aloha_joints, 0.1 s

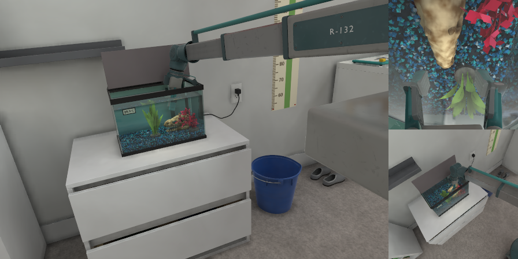R joints -13 84 217 210 15 -75 105, 933 260 740, 10 28 -95, -99 9 -8, 53. Torso joints 561. Camera -176 530 1061, 88 -30 -37, -35 -93 -8
[-0.223, 1.465, 0.217, 0.210, 0.266, -1.304, 1.825, 0.56, 0.561]

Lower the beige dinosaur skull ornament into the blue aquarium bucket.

[-0.217, 1.431, 0.222, 0.215, 0.308, -1.264, 1.753, 0.53, 0.561]
